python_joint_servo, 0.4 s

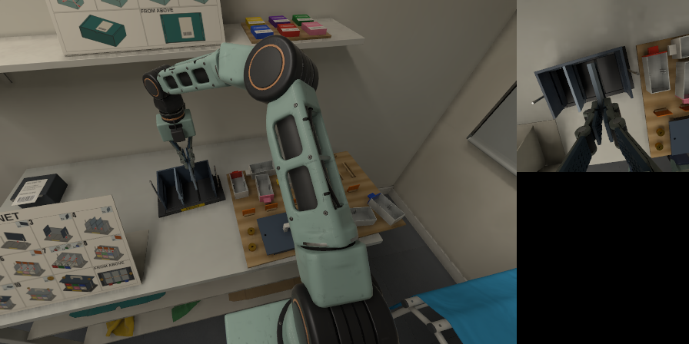R joints 3 51 47 75 -37 69 40, 574 238 207, 0 0 -100, 11 -99 0, 5. Torso joints 424. Base. Head -12 47. Camera -2 119 740, 66 -14 -73, -21 -98 0
arm.servo_j([0.047, 0.893, 0.812, 1.312, -0.651, 1.209, 0.692])
arm.gripper.move(0.005)
torso.move(0.424)
base.move(0.000, 0.000, 0.000)
head.move(-0.211, 0.824)

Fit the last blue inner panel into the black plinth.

arm.servo_j([0.026, 0.973, 0.749, 1.366, -0.698, 1.067, 0.723])
arm.gripper.move(0.000)
